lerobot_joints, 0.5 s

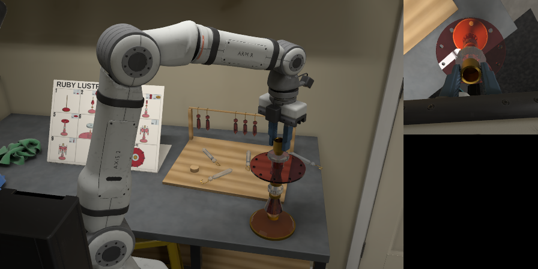R joints 51 9 97 0 73 165, 375 -361 1093, 0 -1 -100, -58 -81 1, 30. Torso joints 426. Camera -516 -348 1607, 85 18 -49, 20 -98 -2
{"j1.pos": 50.5, "j2.pos": 8.9, "j3.pos": 97.1, "j4.pos": 0.4, "j5.pos": 73.1, "j6.pos": 164.8, "grip.pos": 27, "t1.pos": 425.6}

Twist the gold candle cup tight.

{"j1.pos": 50.5, "j2.pos": 8.9, "j3.pos": 96.8, "j4.pos": 0.4, "j5.pos": 73.3, "j6.pos": 165.0, "grip.pos": 36, "t1.pos": 425.8}
